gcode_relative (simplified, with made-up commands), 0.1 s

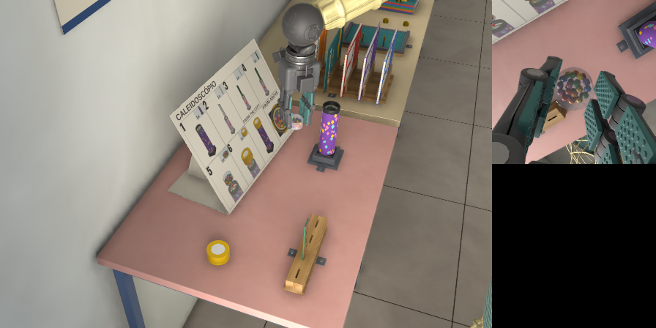R 664 -267 233, 1 0 -100, -81 -58 -1, 35. Camera 460 725 964, 24 -71 -66, -95 -31 -1

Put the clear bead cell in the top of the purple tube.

G91 G1 X-9.2 Y-21.8 Z-0.1 A0.0 B0.0 C-1.9 S31.2
